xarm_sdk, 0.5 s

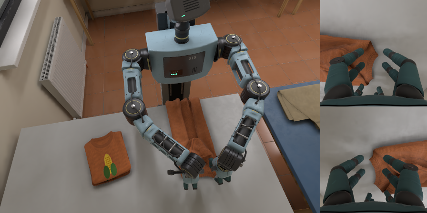R 586 -69 856, -3 0 -100, -99 12 3, 41, tips 19 -29 131, 19 29 131, -19 29 131, -19 -29 131. L 584 65 857, -3 0 -100, 99 11 -3, 41, tips 18 29 131, 19 -29 131, -19 -29 131, -19 29 131. Base. Camera 760 -166 1753, -53 2 -84, 14 99 -6
right.set_servo_cartesian([586.0, -68.9, 856.3, 178.1, 0.0, -96.6])
right.set_gripper_position(315)
right.move_thumb(18.7, -28.8, 130.8)
right.move_index(18.6, 28.9, 130.5)
right.move_middle(-18.6, 29.2, 131.2)
right.move_ring(-18.6, -28.9, 131.3)
left.set_servo_cartesian([584.2, 64.7, 856.7, -178.3, -0.3, 96.6])
left.set_gripper_position(314)
left.move_thumb(18.4, 28.7, 131.3)
left.move_index(18.6, -28.8, 131.1)
left.move_middle(-18.6, -29.0, 131.1)
left.move_ring(-18.6, 28.7, 131.2)
base.move(0.0, 0.0, 0.0)

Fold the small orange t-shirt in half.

right.set_servo_cartesian([584.4, -67.8, 820.1, 177.2, -0.5, -100.3])
right.set_gripper_position(314)
right.move_thumb(18.7, -28.6, 130.9)
right.move_index(18.6, 29.8, 130.9)
right.move_middle(-18.6, 29.5, 130.7)
right.move_ring(-18.6, -28.2, 131.1)
left.set_servo_cartesian([584.4, 63.0, 819.9, -177.0, -0.5, 99.7])
left.set_gripper_position(317)
left.move_thumb(18.4, 28.8, 131.3)
left.move_index(18.6, -29.1, 131.2)
left.move_middle(-18.6, -29.2, 131.1)
left.move_ring(-18.6, 29.0, 131.2)
base.move(-0.1, 0.0, 0.0)
